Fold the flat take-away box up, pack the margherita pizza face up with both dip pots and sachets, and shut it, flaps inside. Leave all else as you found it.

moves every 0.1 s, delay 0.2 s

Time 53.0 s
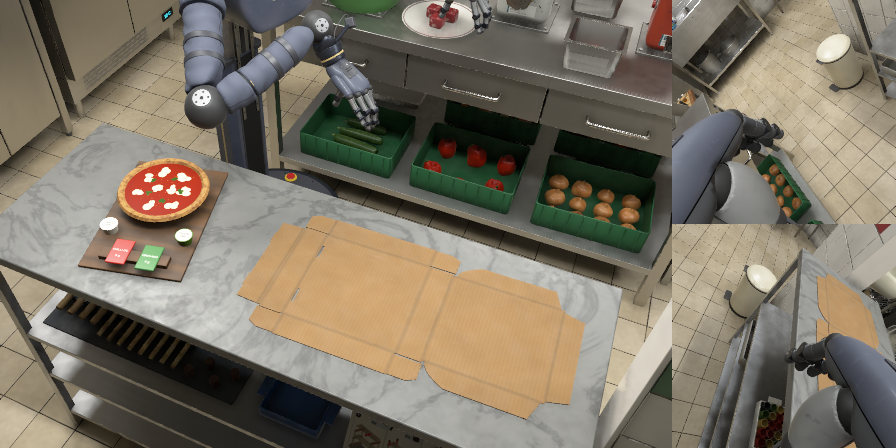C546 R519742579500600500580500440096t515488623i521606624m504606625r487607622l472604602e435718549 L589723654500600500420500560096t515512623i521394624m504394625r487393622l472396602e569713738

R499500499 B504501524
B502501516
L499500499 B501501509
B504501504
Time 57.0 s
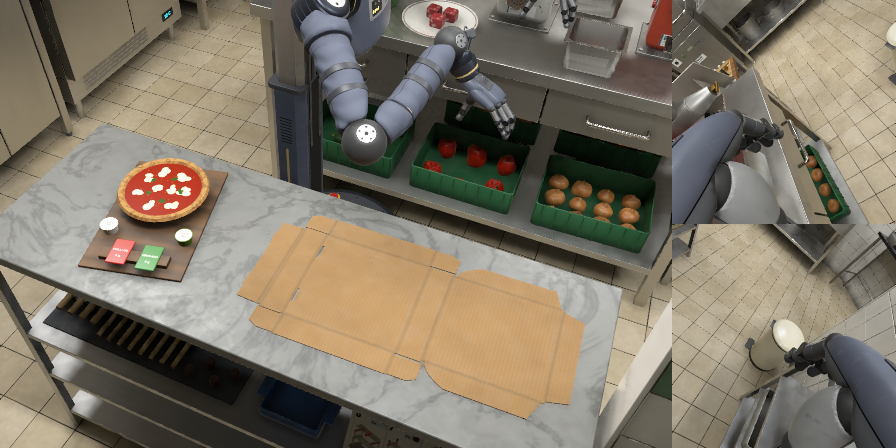C546 R595742569500600500591500459096t515488623i521606624m504606625r487607622l472604602e521718520 L645722657500600500408500540096t515512623i521394624m504394625r487393622l472396602e606713736

B508500502
B507500502
B506500502
B505500502
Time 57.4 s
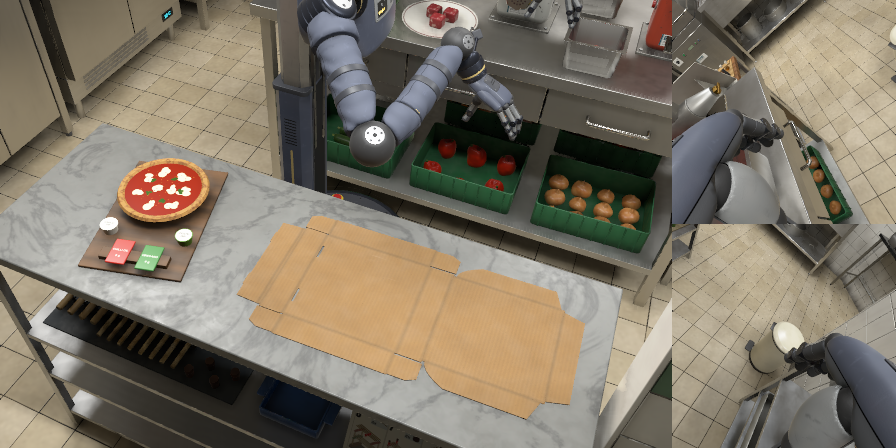C546 R598742568500600500592500460096t515488623i521606624m504606625r487607622l472604602e525718519 L648722657500600500408500539096t515512623i521394624m504394625r487393622l472396602e608713735

B504500502
B503500501
B503500501
hold
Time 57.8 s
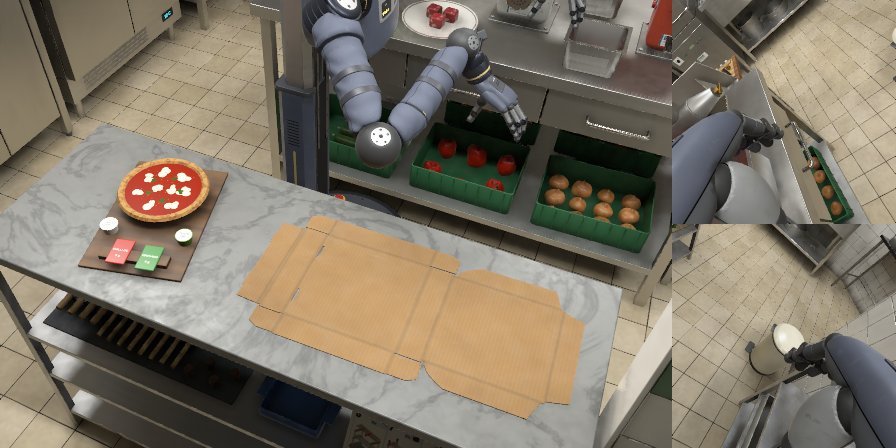C546 R601742568500600500592500461096t515488623i521606624m504606625r487607622l472604602e528718518 L650722657500600500408500539096t515512623i521394624m504394625r487393622l472396602e610713735

hold
hold
hold
hold
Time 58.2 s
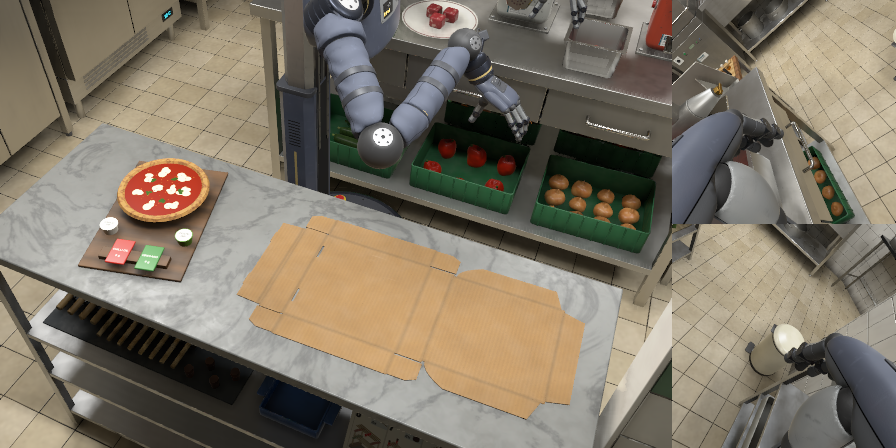C546 R601742567500600500592500461096t515488623i521606624m504606625r487607622l472604602e529718518 L651723657500600500408500539096t515512623i521394624m504394625r487393622l472396602e610713735

hold
hold
hold
hold
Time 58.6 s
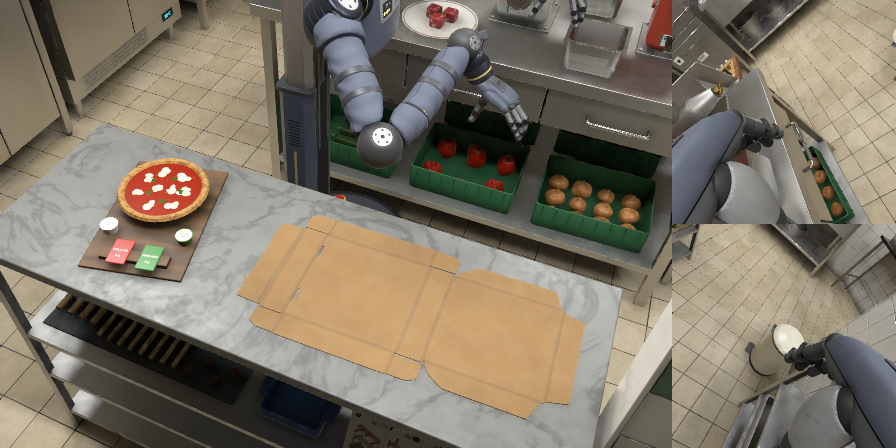C546 R601742568500600500592500461096t515488623i521606624m504606625r487607622l472604602e529718518 L651722657500600500408500539096t515512623i521394624m504394625r487393622l472396602e610713735

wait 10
Le500505497
Le499518487
Le498529478
Le496532473
